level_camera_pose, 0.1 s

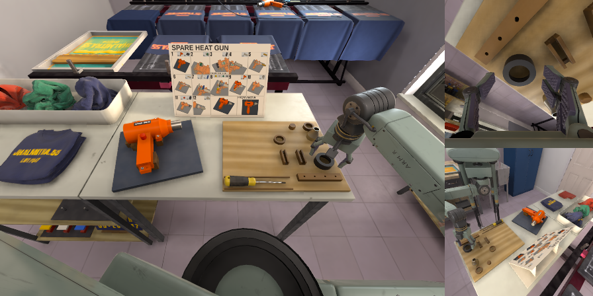R 363 479 363, 15 97 16, -72 0 69, 82. Base. Head 20 50. Camera 536, 0 77 64, 100 0 0
R591620341515597516428500569082 B500500500 E500500

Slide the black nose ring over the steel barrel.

R591624341516597516428500569082
